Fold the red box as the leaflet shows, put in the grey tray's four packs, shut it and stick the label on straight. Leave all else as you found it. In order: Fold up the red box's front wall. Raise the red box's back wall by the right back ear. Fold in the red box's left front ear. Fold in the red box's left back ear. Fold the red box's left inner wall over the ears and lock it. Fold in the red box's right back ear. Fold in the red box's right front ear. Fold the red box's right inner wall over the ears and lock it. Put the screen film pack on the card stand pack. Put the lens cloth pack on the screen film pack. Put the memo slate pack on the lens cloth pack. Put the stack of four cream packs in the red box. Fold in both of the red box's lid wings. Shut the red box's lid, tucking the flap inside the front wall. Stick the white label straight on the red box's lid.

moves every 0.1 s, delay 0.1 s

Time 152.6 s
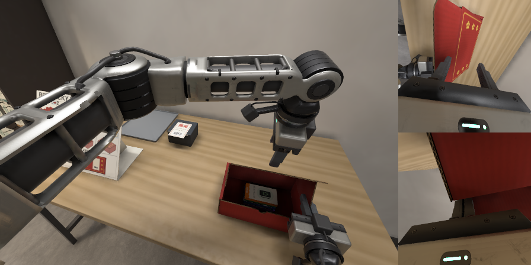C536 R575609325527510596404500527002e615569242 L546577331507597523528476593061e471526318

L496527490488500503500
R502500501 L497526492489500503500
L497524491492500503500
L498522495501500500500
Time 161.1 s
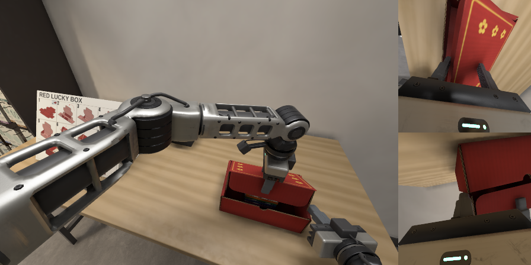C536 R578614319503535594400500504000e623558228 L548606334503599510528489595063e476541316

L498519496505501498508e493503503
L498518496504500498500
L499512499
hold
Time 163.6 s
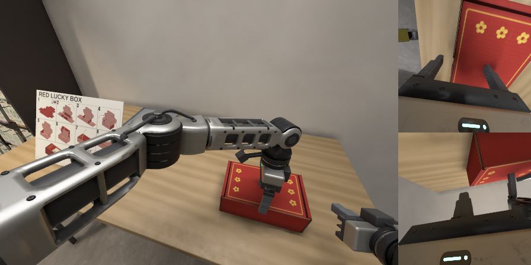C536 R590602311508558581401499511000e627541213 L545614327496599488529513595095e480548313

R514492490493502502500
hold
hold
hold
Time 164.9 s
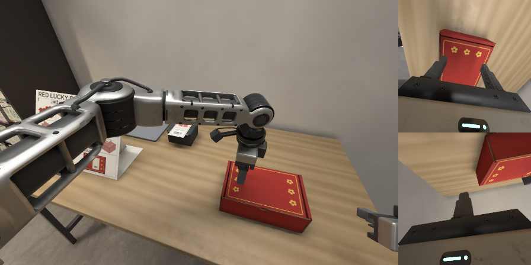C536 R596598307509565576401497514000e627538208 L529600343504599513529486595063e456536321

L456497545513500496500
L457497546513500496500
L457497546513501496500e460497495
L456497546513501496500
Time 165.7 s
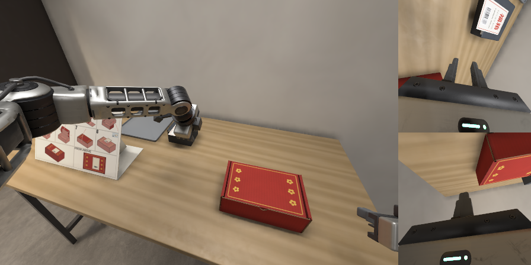C536 R596598307509565576401497514000e627538208 L488597385517584551525446581030e419537317

L467497535510500497500
L474498527508500497500e490501496
L483499518506500498500
L492499508
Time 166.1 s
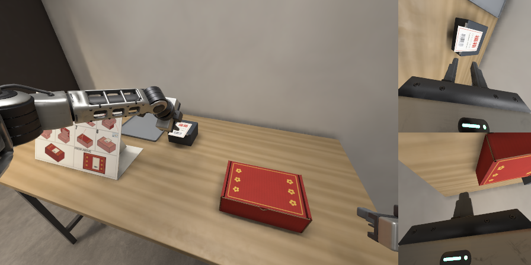C536 R596598307509565576401497514000e627538208 L476596398520577561523436573030e415538315

hold
hold
hold
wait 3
L498513502
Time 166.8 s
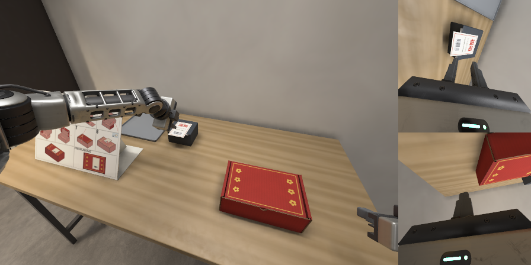C536 R596598307509565576401497514000e627538208 L474596400520575563523434571030e414538315

L496525505
L496531508
L497529509
L498528510
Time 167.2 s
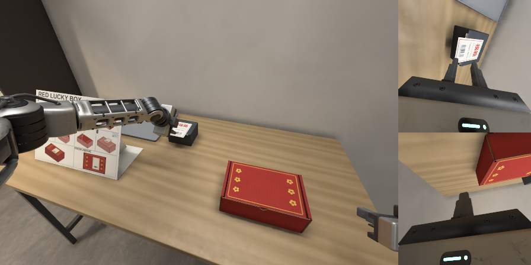C536 R596598307509565576401497514000e627538208 L473607403520575563523434572030e418544316

L500527513
L503522514
L504516512
L502508507
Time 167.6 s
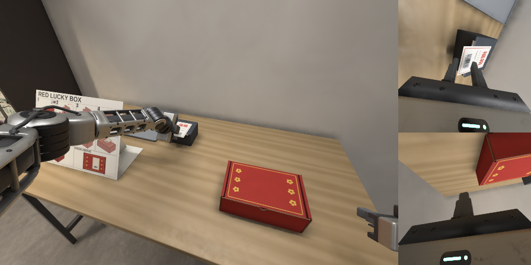C536 R596598307509565576401497514000e627538208 L473617409521575563523434571030e425550317

hold
hold
L500500500500500500470
hold
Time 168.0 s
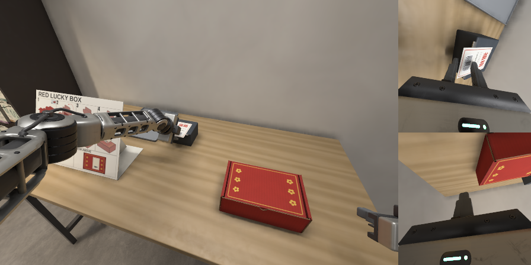C536 R596598307509565576401497514000e627538208 L473618409520575563523434571029e426551318

hold
L500503501
hold
hold
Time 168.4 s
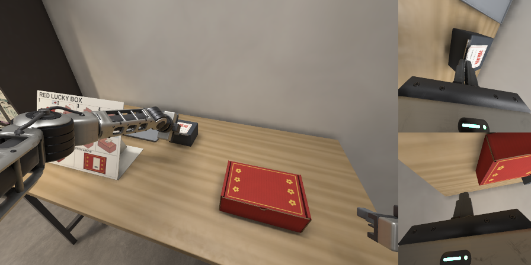C536 R596598308509565576401497514000e627538209 L474614410521573565522431569003e425550318

L499513498
L499504498
L499493497
L499483496
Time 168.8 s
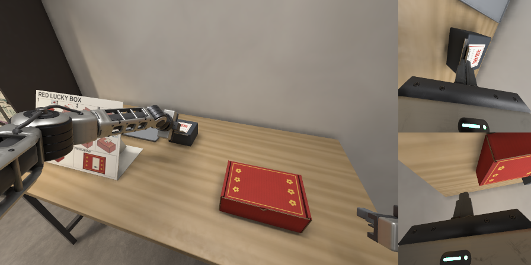C536 R595599307509565576401497514000e627538208 L474613410521573565522432569000e425549317

L499473496e493482500
L499480499
L500495500
hold
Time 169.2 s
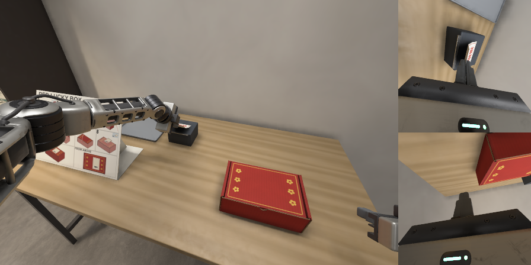C536 R596598307509565576401497514000e627538208 L473605409520575563523434571000e423544318

hold
R484502522494495501500 L518496481503499499500
R467503544488490503500 L536492463506499498500
R459503553486488504500e496506575 L543490456507500498500
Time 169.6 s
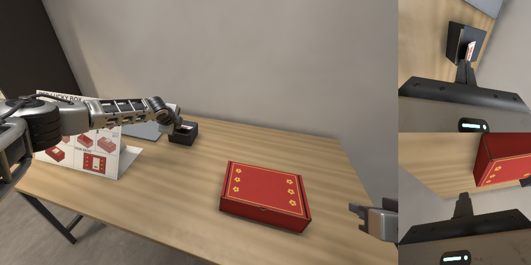C536 R589599316502571570400496507000e627541221 L481604402521572566521431569000e420543317

R460503552486488504500e490500572 L543489456508500498500
R461502551487488503500e482498570 L543488456508499498500
R461503549487488503500 L544489456507499497500
R464503546488489503500 L544490456507499497500
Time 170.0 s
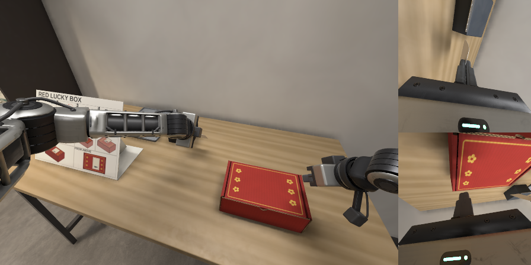C536 R572601339487584553401491490000e620541251 L499599382523563574519423561000e422545317

R468502541489490503500 L543490456508500498500
R475501533491492503500 L543489456508500498500
R482501524494495502500 L543489456507499497500
R491501512497497501500 L544490456507499497500e542509504
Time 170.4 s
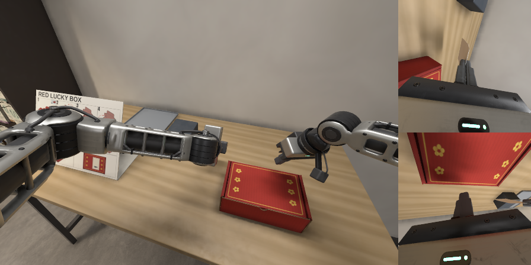C536 R561601353478589539403485480000e607541269 L518594363524554581515416552000e434550319

R497501503 L543490456507500498500e547506502
L543489455508500498500
L543490455508499498500
L543492456507499498500
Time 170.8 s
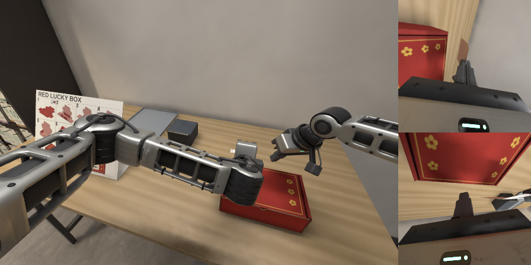C536 R560601354477590538403485479000e606542270 L537590344525543587512410542000e456554319

L541496458507500498500
L534512465506500498500e544514481
L525529475504500499500e532517481
L512536488502500500500e517518485
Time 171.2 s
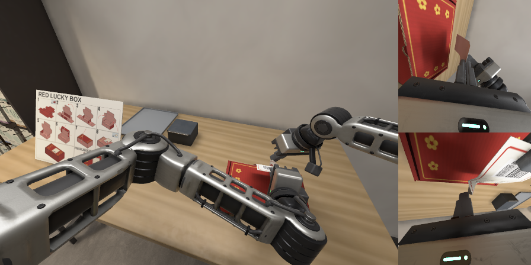C536 R560602354477590538403484479000e606542270 L552594329525535590509406534000e475560311

L504534496
L500527499
L500520500
L500518500
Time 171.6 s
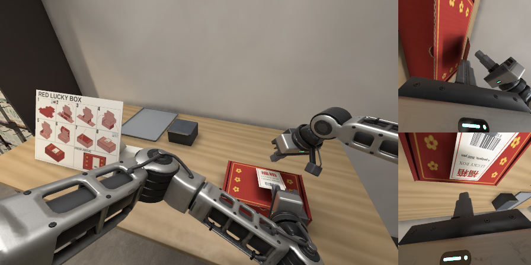C536 R560602354477590538403485479000e606542270 L553606328525534590510406533000e476566307

L500516500
L500510500
hold
hold
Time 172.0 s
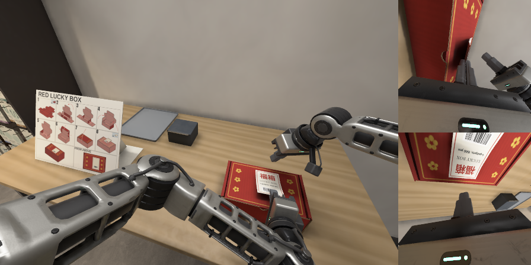C536 R560602354477590538403485479000e606542270 L553611328526535590510406533000e476569306

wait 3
L499500501
R499500500
hold
hold
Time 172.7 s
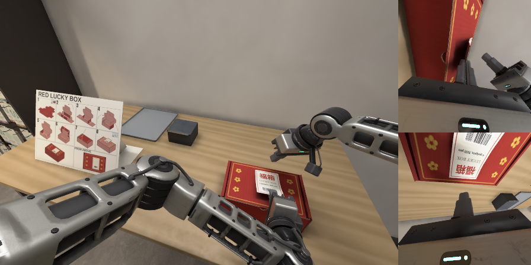C536 R560602354477590538403485479000e606542270 L553611328525535590510406533000e476568306

hold
R498509494498500499500 L502500498500502499500
R496517488495500498500 L504500496500503499500
R495521485494500497500e497501503 L504500497500502500500
R496519486495500497500 L502499498
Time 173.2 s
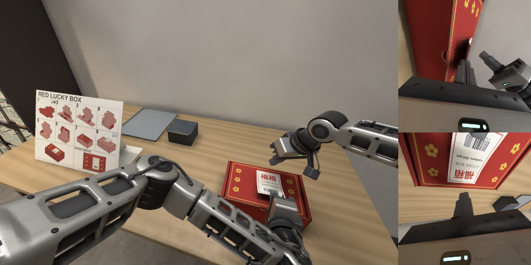C536 R559606351479592534403485480000e606543271 L554611327528534590510406533000e476568306

R498512491497500498500
L500500500
hold
hold
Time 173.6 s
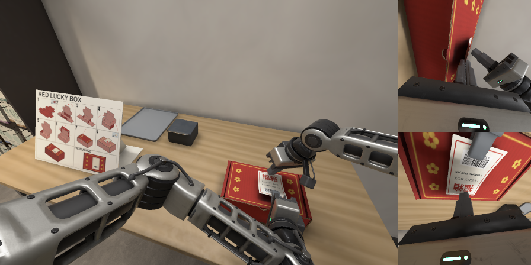C536 R558611348481593531403487481000e605543271 L554610327528535589510406533000e476568306

hold
hold
R500506500
R499511500
R500513500
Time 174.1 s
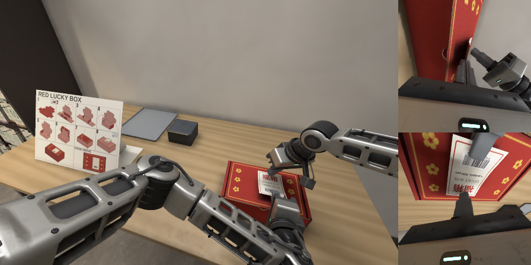C536 R558613348481593531403487481000e605544271 L554610327528535589510406533000e476568306

R500510500
R500506500
L500500500500500500512
hold
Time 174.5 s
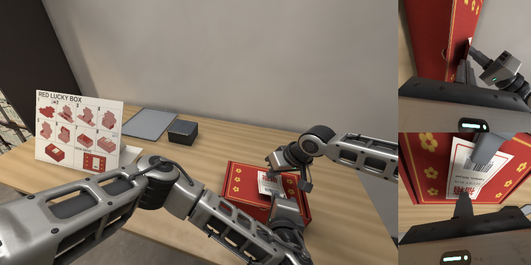C536 R558614348481593531403487480000e605545272 L554610327528534590510406533002e476568306

L500499500
L500498499
L499498498
L496498489
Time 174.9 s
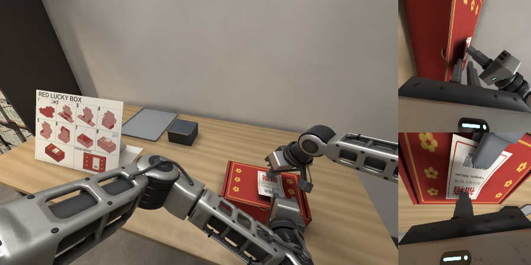C536 R558614348481593531403487480000e605545272 L554610327528535589510406533012e476568307

L493498479e502501498
L493498473
L493500474
L493508480
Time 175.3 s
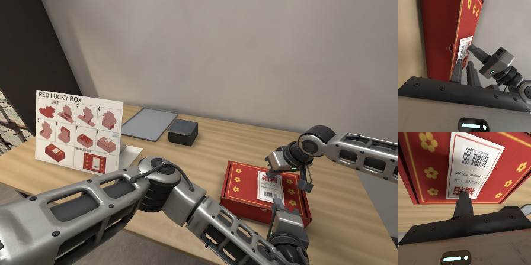C536 R558615348481593531403487480000e605545272 L551609316528534589510406533012e477570305

L493517488
L495524496
L496527502
L499523509
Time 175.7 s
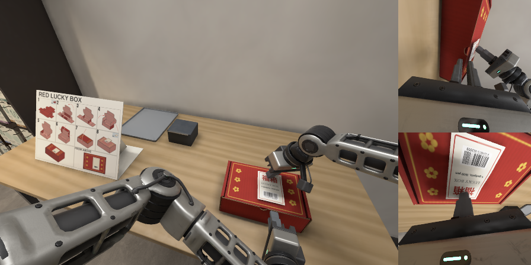C536 R558614348481593531403487480000e605545272 L549617313528534590510406533012e477574303

R500505498 L502516513
R497505489 L502508510
R494506479
R492507471
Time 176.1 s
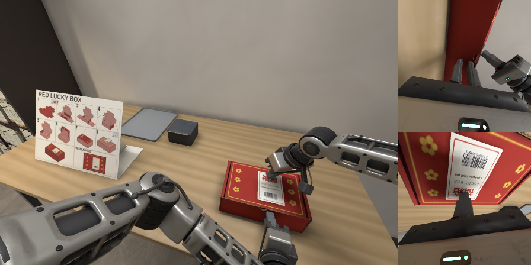C536 R557614345482593533403488480000e607545270 L549622316528534590510406533012e476576301

R491507470
R491507470
R491507469
R491507469e507500491
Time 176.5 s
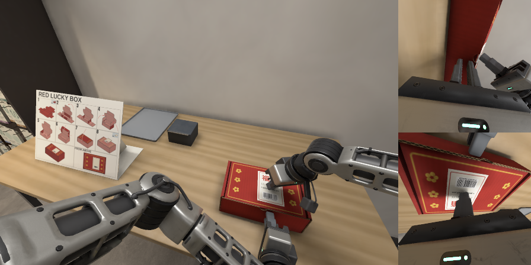C536 R554615335482593533403488480000e610545266 L549622316528534590510406533012e476576301

R492503470e507498491 L499499501
R499484477e509489490 L491491495e496494507
R509463487497500500540e512480487 L482480489
R523456490499500500540e517478477 L480470490
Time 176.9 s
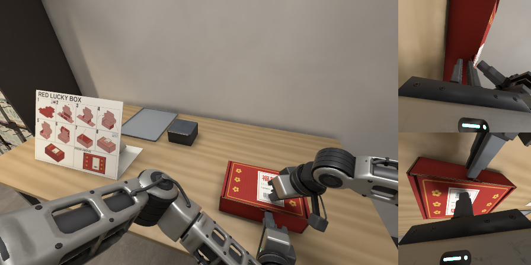C536 R554607325482593531403488481000e615540260 L545618314528535589510406533012e474574304

R535463485499500500540e520482467 L482465497500500500540
R542468482499500501533e521485460 L479466500501500500540
R540471483 L473470500501500500528
R524482490500500500500 L469473500
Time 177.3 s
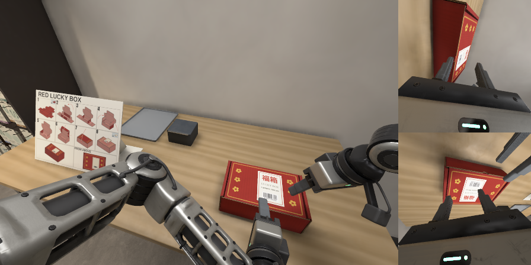C536 R570592318481593531403487481060e623534244 L535604313529534589510406533060e467568310

R508494497 L470476500
L480486500
hold
L500499500
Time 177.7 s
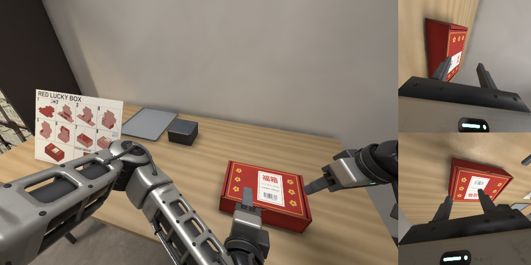C536 R572591317482593531403487481060e624533242 L527597313529534589510406532060e461565314

L501500500
hold
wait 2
L501501500
hold
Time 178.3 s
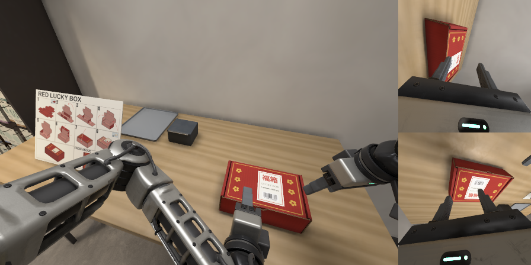C536 R572591317482593531403487481060e624533242 L527597313529534590510406532060e461565314

hold
hold
hold
hold
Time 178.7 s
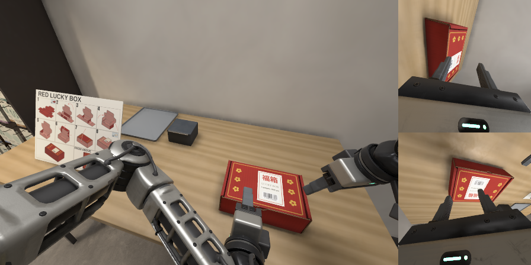C536 R572591317482593531403487481060e624533242 L527597313529534590510406532060e461565314

hold
hold
hold
hold
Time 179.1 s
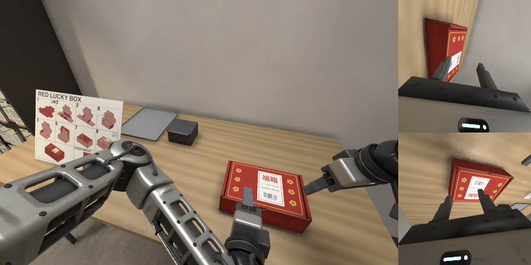C536 R572591317482593531403487481060e624533242 L527597313529534590510406532060e461565314

done
